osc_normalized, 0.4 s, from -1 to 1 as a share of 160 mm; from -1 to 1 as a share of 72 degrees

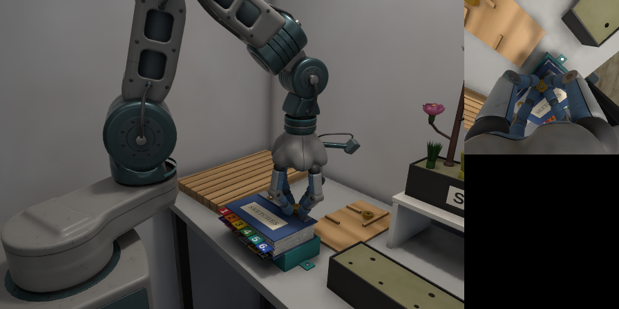R 488 -58 104, 0 0 -100, -99 12 0, 19, tips 0 -19 157, 19 0 157, 0 19 157, -18 0 157. Base. Camera 5 -503 471, 55 75 -37, 80 -60 -2

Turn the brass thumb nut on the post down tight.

[0.001, 0.001, 0.004, -0.001, -0.005, 0.383, 0.67, 0.000, -0.089, 0.023, 0.111, -0.006, 0.046, 0.006, 0.129, 0.049, -0.133, -0.006, 0.048, 0.000, 0.000, 0.000]
